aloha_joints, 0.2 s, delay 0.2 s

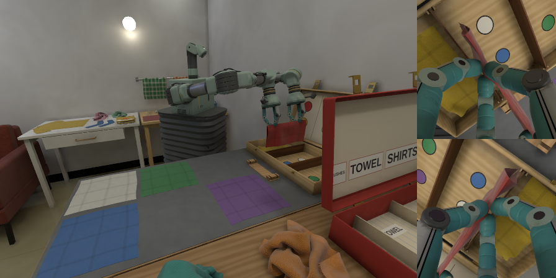R joints 103 17 -94 91 -137 120 71, 566 -87 211, 26 -22 -94, -72 60 -34, 6, tips 0 -7 146, 10 7 147, -11 8 147. L joints 99 14 -92 63 -111 89 -18, 670 36 212, 26 -22 -94, 72 -61 34, 5, tips 0 6 146, 10 -7 147, -10 -7 147. Torso joints 290. Base. Camera 741 -1073 484, -47 81 -34, 87 49 -3
[1.735, 0.245, -1.606, 1.091, -1.941, 1.550, -0.306, 0.03, 0.000, 0.006, 0.146, 0.010, -0.007, 0.147, -0.010, -0.007, 0.147, 1.797, 0.295, -1.644, 1.583, -2.392, 2.091, 1.245, 0.04, 0.000, -0.007, 0.146, 0.010, 0.007, 0.147, -0.011, 0.008, 0.147, 0.290, 0.000, 0.000, 0.000]

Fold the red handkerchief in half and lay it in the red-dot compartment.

[1.735, 0.245, -1.606, 1.090, -1.941, 1.550, -0.306, 0.01, 0.000, 0.002, 0.144, 0.010, -0.006, 0.146, -0.010, -0.006, 0.147, 1.797, 0.295, -1.645, 1.584, -2.392, 2.091, 1.246, 0.01, 0.000, -0.003, 0.144, 0.010, 0.005, 0.147, -0.010, 0.006, 0.147, 0.290, 0.000, 0.000, 0.001]
